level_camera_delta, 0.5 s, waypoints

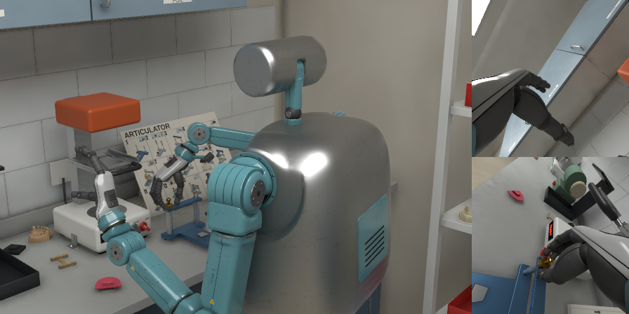R -205 713 1868, 0 100 1, -91 1 -41, 29, tips 15 25 125, 24 69 125, 6 69 125. L -376 499 1505, -80 -22 56, -24 97 5, 96, tips 15 12 123, 21 -106 124, 4 -106 125. Base. Camera 1735, 0 29 96, 100 1 0

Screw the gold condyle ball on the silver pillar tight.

R499500499499418500499t500500500i500500501m500500500 L500500500 B500500500
